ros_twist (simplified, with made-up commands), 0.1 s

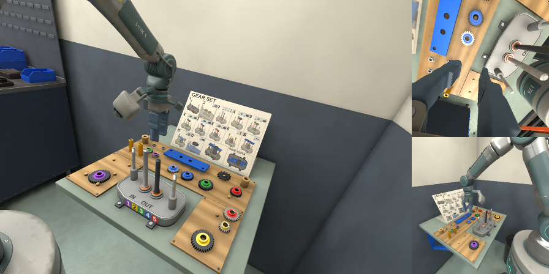R 490 -207 164, -6 1 -100, -97 24 6, 39. Base. Camera -104 -390 503, 89 0 -45, 8 -98 16

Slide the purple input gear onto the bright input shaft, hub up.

twist: {linear: {x: 0.153, y: 0.054, z: -0.158}, angular: {x: 0.01, y: 0.04, z: 0.00}}
gripper: {position: 0.039}
cmd_vel: {linear: {x: 0.000, y: 0.000}, angular: {z: 0.00}}
